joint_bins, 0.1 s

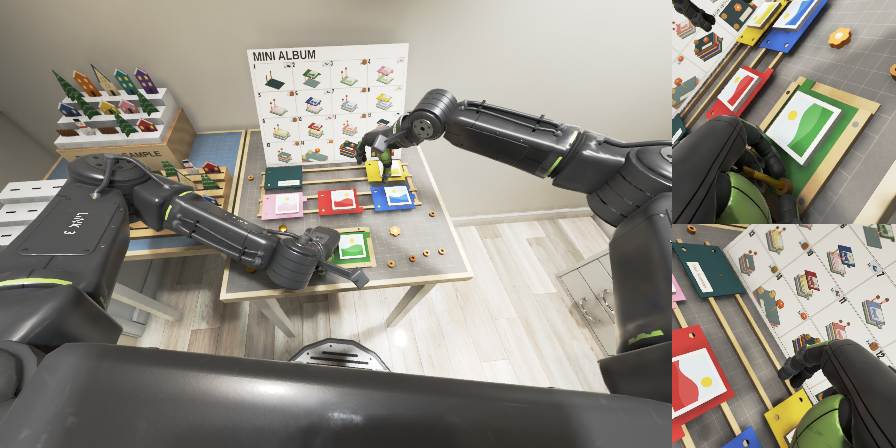R joints 84 30 -91 87 73 -50 20, 568 -49 95, -1 -1 -100, 75 66 -1, 74, tips 15 2 125, 24 91 126, 7 91 125, -10 41 66, -21 39 59. L joints 74 30 -111 132 22 -84 100, 344 45 4, 1 0 -100, -97 23 -1, 9, tips 18 -30 106, 18 -62 107, 6 -45 63, -10 -42 56, -22 -42 51. Torso joints 390. Base. Head 5 57. Camera 93 6 546, 55 5 -84, 9 -100 0

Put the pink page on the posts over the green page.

128 128 128 128 128 128 128 197 128 128 128 128 128 128 128 128 128 128 128 128 128 128 128 130 128 131 131 132 126 127 22 128 128 128 128 128 128 128 128 128 128 128 128 128 128 128 128 128 128 128 128 128
